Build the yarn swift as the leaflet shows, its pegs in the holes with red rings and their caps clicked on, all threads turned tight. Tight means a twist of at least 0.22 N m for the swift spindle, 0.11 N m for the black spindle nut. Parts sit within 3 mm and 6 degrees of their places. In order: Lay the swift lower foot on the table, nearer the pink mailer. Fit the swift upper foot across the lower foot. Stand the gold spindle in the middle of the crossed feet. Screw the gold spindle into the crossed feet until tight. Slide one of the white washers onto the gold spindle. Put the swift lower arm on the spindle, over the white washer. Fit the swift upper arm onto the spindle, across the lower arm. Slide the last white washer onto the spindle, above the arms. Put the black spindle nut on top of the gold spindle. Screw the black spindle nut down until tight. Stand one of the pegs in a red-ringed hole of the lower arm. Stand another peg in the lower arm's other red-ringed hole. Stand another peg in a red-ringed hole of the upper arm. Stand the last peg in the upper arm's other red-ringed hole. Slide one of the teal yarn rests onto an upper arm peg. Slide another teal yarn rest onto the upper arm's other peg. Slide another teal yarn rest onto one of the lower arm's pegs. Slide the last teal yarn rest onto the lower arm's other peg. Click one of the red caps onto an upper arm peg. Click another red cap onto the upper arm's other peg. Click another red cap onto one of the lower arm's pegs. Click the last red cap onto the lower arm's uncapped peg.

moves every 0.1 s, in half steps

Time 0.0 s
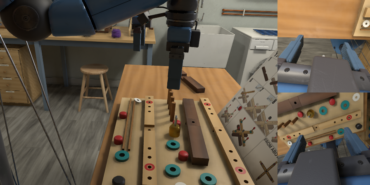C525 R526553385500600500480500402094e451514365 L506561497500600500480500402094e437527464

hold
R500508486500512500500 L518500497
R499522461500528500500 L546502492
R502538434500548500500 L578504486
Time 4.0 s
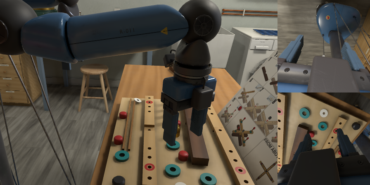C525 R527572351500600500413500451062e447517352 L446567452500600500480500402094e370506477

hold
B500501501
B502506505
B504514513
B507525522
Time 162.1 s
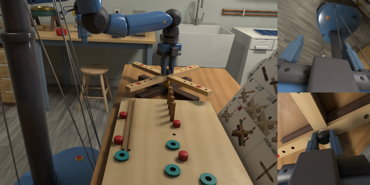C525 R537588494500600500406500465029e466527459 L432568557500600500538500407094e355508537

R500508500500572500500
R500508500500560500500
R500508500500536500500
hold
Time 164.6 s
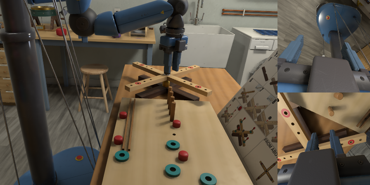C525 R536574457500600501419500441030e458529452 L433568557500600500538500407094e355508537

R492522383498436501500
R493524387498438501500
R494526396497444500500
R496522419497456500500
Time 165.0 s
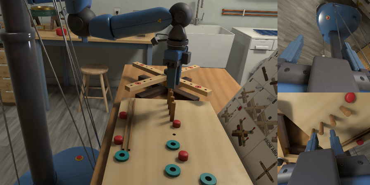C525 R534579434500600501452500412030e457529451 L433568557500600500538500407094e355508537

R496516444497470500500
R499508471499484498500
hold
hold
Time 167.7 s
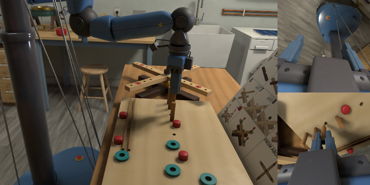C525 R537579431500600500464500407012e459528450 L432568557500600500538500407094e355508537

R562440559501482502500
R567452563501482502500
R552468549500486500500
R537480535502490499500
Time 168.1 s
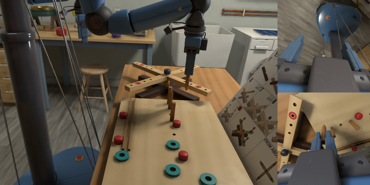C525 R549569442500600499475499403012e472527450 L433568557500600500538500407094e355508537

R534484534502490499500
R541482540500488500500
R557478555500482500500
R569480566502480499500
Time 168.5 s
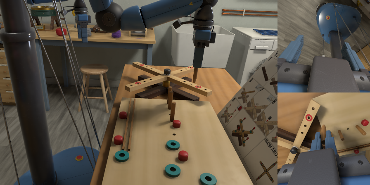C525 R559564453500600500486499401012e482524452 L432568557500600500538500407094e355508537

R560496556502484499500
R538512536500490500500
R514510517500494500500
R502502503
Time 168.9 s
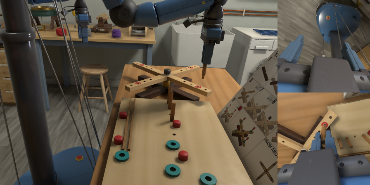C525 R569565462499600499495499400012e490520455 L433568558500600500538500407094e355508537

hold
hold
hold
R500500500
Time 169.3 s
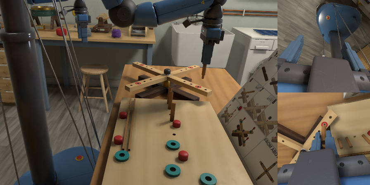C525 R568565462500600500495500400012e490520455 L432568557500600500538500407094e355508537

R494508499
R487522499
R484528499
R488526497
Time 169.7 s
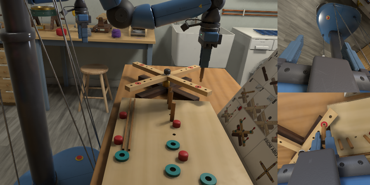C525 R566569462500600500495500400012e488522455 L433568557500600500538500407094e355508537

R493520497
R497520500
R498518501
R501512502
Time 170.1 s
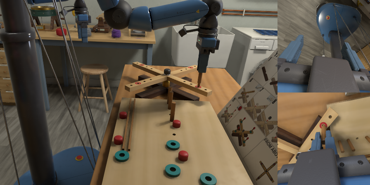C525 R565573462500600500495500400012e486522455 L433568557500600500538500407094e355508537

R501508502
R497506502
R497506502
R500504500
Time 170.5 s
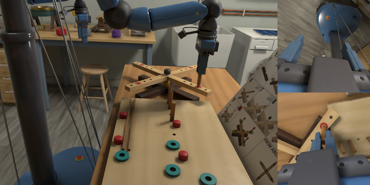C525 R565575462500600500495500400012e486522455 L433568557500600500538500407094e355508537

R502502499
hold
hold
hold
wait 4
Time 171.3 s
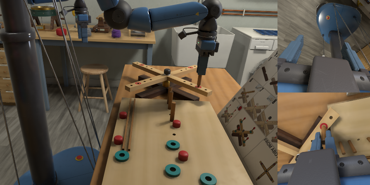C525 R565575462500600500495500400012e486522455 L433568557500600500538500407094e355508537

R503508500
R503516500500498500500
R501518502
R500514500
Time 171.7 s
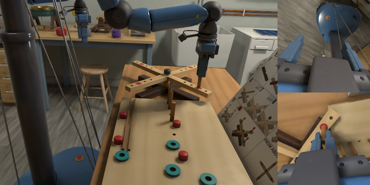C525 R566578462499600500496500400012e486522455 L433568557500600500538500407094e355508537

R498504501
R498494501
R498490501
R498492501500498500510
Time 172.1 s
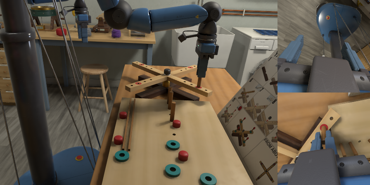C525 R565578462500600500496500400012e486522455 L433568557500600500538500407094e355508537

R498496501500498500503
R500500500500500500500
R500500500
R500498500500500500508
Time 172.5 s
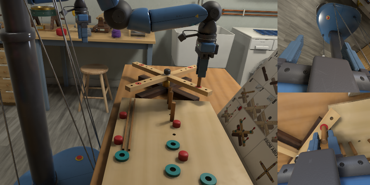C525 R565578462500600500497500400021e486522455 L433568557500600500538500407094e355508537

hold
R500500500
hold
hold
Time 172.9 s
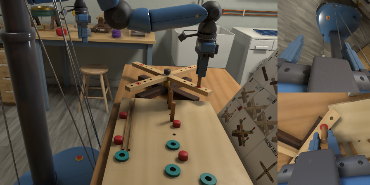C525 R565578462500600500497500400028e486522455 L433568557500600500538500407094e355508537

hold
hold
hold
R499472498
R495446493499502498500
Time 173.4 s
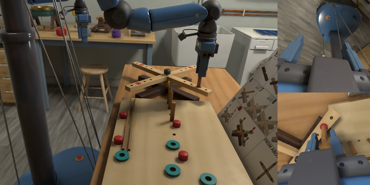C525 R565575462500600500497500400030e486522455 L433568557500600500538500407094e355508537

R479446471499508496500
R460460448499512496500
R460474448499512496500
R469490456498510497506
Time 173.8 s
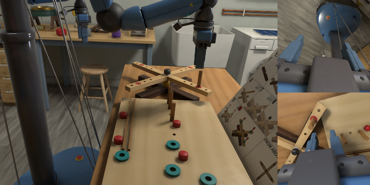C525 R559566454503600499489500401030e479525452 L433568557500600500538500407094e355508537

R468500452497512495500
R458508441498514494500
R444522422497518492500
R434536407496522491500
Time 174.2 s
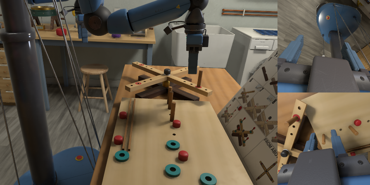C525 R550568440508600497478499402036e468527450 L433568557500600500538500407094e355508537

R428546404497522490500
R433550410497522490500
R450542430499518491500
R467530454498510494500
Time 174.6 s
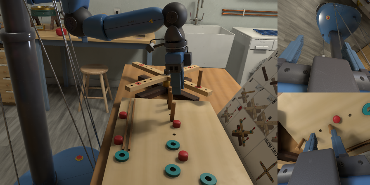C525 R536578421515599495463500407036e453529452 L432568557500600500538500407094e355508537

R484516477498506497500
R497506492
hold
hold
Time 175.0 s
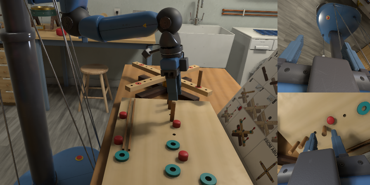C525 R534580418516598493461500408036e451529453 L433568557500600500538500407094e355508537

R498524501
R498548501
R500550500
R500536500
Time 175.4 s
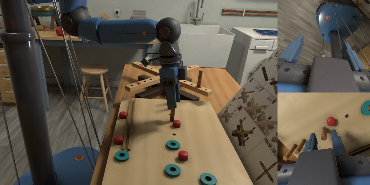C525 R534588418516598493461500408036e451529453 L433568557500600500538500407094e355508537

R500518500
hold
hold
R500498500500498500464
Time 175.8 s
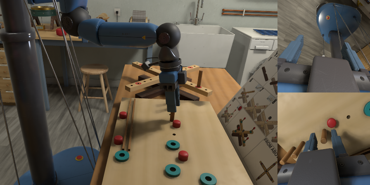C525 R534590418516598493461500408036e451529453 L433568557500600500538500407094e355508537

hold
R500500500
hold
hold
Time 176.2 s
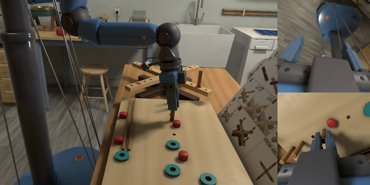C525 R534590418516598493461500408012e451529453 L433568557500600500538500407094e355508537

hold
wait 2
R500486500
R500470500
R500458503
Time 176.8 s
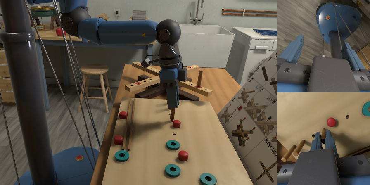C525 R534587418516598493461500408012e451529453 L433568557500600500538500407094e355508537

R497446510501498502500
R493428532500490503500
R489416560500482503500
R484424588501472502500
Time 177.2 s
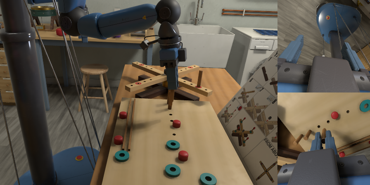C525 R532572425515599494468499405012e449529453 L433568557500600500538500407094e355508537

R480442603501468502500
R482464592502472503500
R487480571502476503500
R490490559501480502500
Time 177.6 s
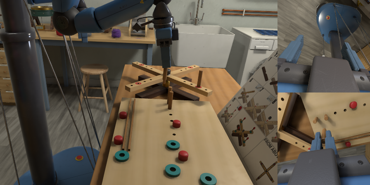C525 R528562444515599498489499401012e444528453 L432568558500600500538500407094e355508537

R490492559501482502500
R485490582501474502500
R479490608501464502500
R475494624503460500500
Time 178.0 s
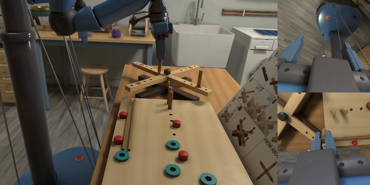C525 R525560462514599500510499400012e442528450 L433568557500600500538500407094e355508537

R474496632503460500500
R475500634503458500500
R477504632503458500500
R477508632504458499500
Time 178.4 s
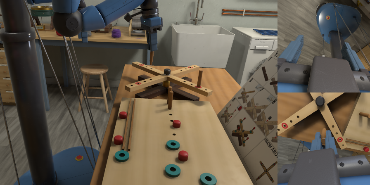C525 R519560491513599505540499408012e447529448 L433568557500600500538500407094e355508537

R474510632504458499500
R474512629503460498500
R477512622503462498500
R483510596503468498500
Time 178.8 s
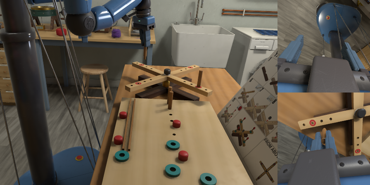C525 R513563519512599510566500425012e456529455 L433568557500600500538500407094e355508537

R489506567503478498500
R493504535503490500500
hold
R502500499
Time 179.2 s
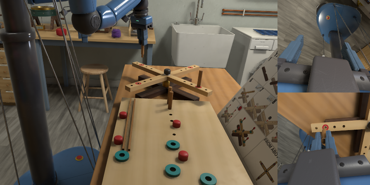C525 R511564528512598513573500432012e458528459 L433568558500600500538500407094e355508537

hold
hold
hold
R501500502
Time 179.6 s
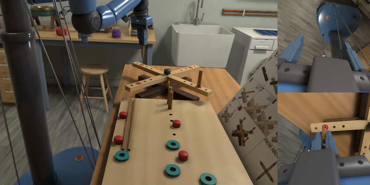C525 R511564528512598513573501432012e458528459 L433568557500600500538500407094e355508537

R501500502
hold
hold
R496516498
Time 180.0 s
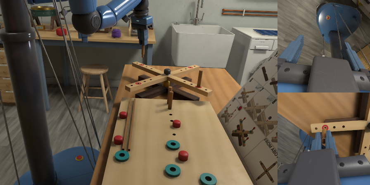C525 R511564528512598513573501432012e458528459 L433568557500600500538500407094e355508537

R494530495
R494530495
R498522497
R499518498
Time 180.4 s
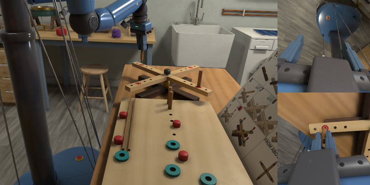C525 R510571527512598513573500432012e457529457 L433568557500600500538500407094e355508537

R499518498
R500514500
R500510500
R502508499
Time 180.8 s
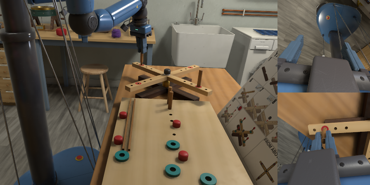C525 R510574527512598513573500432012e456529457 L433568557500600500538500407094e355508537

R502506496
R500504497
R498504501
hold
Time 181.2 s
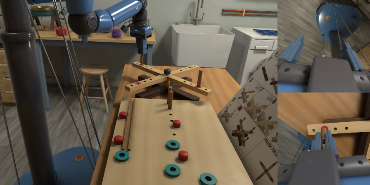C525 R510575527512598513573500432012e456529456 L433568557500600500538500407094e355508537

hold
hold
R500510500
R499518498500498500500
R499518498
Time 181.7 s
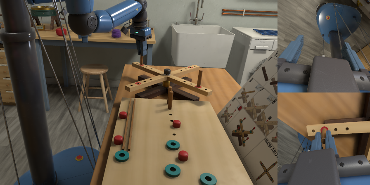C525 R510577527512598513573500432012e456529456 L433568557500600500538500407094e355508537

R500514500
R500504500
R502494499
R502490499
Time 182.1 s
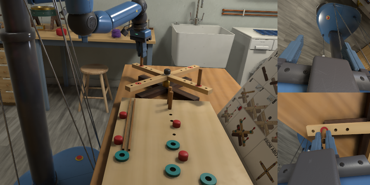C525 R510578527512598513574500432012e456529456 L433568557500600500538500407094e355508537

R502492499500500500510
R502496499499500498503
hold
R500500500500500500500
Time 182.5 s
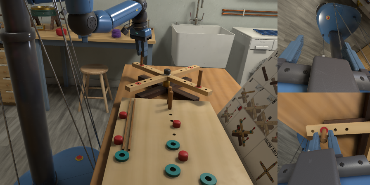C525 R511577527512598513574500432021e456529456 L433568557500600500538500407094e355508537

R500500500500500500509
hold
hold
hold
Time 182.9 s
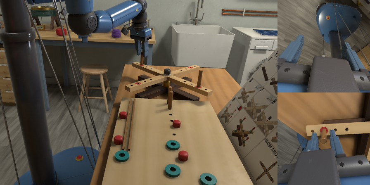C525 R511577527512598513574500432030e456529456 L433568557500600500538500407094e355508537

hold
hold
R499472498
R500448493501502502500
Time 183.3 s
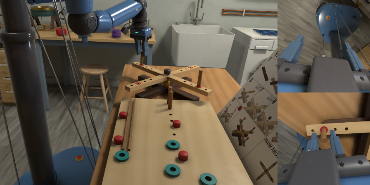C525 R510575527512598513574500432030e456529456 L433568557500600500538500407094e355508537

R508444470500508503500
R517452441498516504500
R523472412499526506500
R528494391499532508500
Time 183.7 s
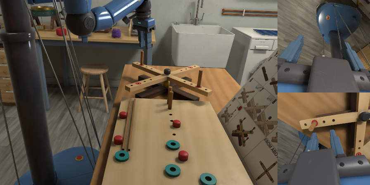C525 R513565518511599512567501426030e454529453 L433568558500600500538500407094e355508537

R529508383499532508500
R529516383496532508500
R529524386496532508500
R530528387496532505500
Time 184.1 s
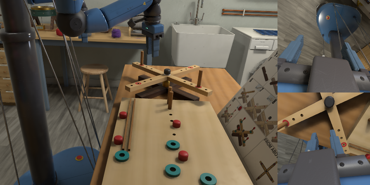C525 R521568489506599508544505410030e448529450 L433568557500600500538500407094e355508537

R530528387495532506500
R532528386495534506500
R530528385495534506500
R530528385493532505500
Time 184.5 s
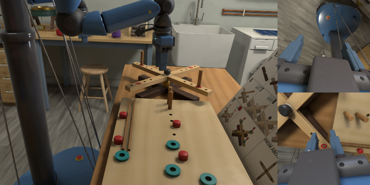C525 R528574464503600505520504402030e448529451 L433568557500600500538500407094e355508537

R530528390493530505500
R527526397495530503500
R522520420495524503500
R515512445496516501500
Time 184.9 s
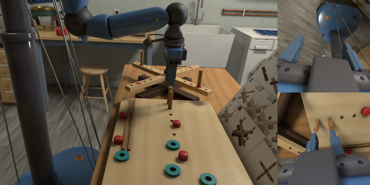C525 R533579444500600502500502400030e455529452 L433568557500600500538500407094e355508537

R507506473
hold
R500500500498500501500
hold
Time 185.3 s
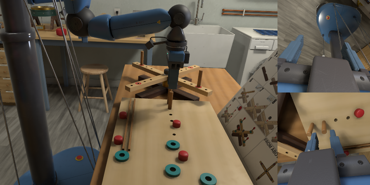C525 R534580439500600500495500400030e456529451 L433568557500600500538500407094e355508537

R500504500
R500526500
R500548500
R500548500
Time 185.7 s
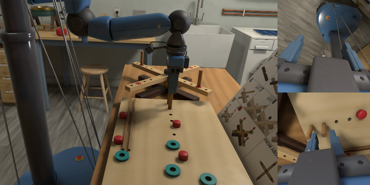C525 R534586439500600500495500400030e456529451 L433568557500600500538500407094e355508537

R500536500
R500518500
R500504500
hold
R500500500500500500470
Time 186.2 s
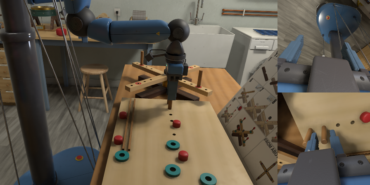C525 R534591439500600500495500400030e456529451 L433568557500600500538500407094e355508537

hold
hold
hold
hold
hold
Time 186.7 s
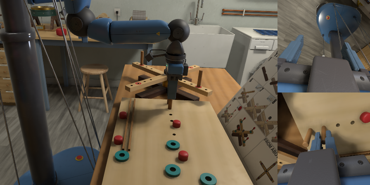C525 R535591439500600500495500400012e456529451 L433568557500600500538500407094e355508537

hold
hold
R500484500
R500468500
R500458500
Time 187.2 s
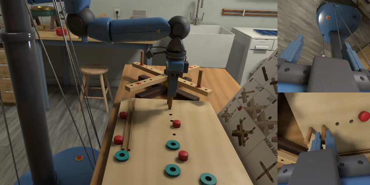C525 R535587439500600500495500400012e456529451 L433568557500600500538500407094e355508537

R500448503
R505422514502498499500
R514400530500494497500
R528402556501490494500
